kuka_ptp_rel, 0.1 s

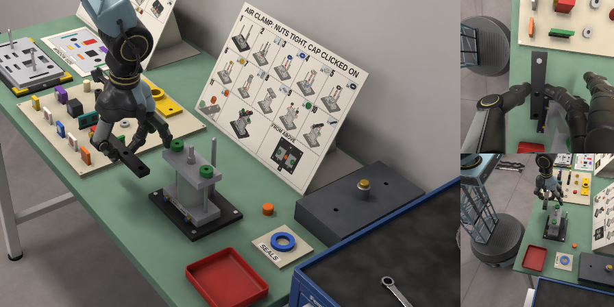R joints 25 28 17 128 -3 27 -11, 544 -55 110, -2 12 -99, 100 8 -1, 19, tips 0 -22 175, 30 95 176, 0 20 177, -30 95 176. Torso joints 570. Base. Camera -7 -1116 981, 50 63 -60, 80 -60 4

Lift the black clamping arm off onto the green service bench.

PTP_REL {A1 -0.36, A2 1.68, A3 -0.54, A4 0.06, A5 -0.44, A6 -1.74, A7 0.10}
GRIP(4.8)
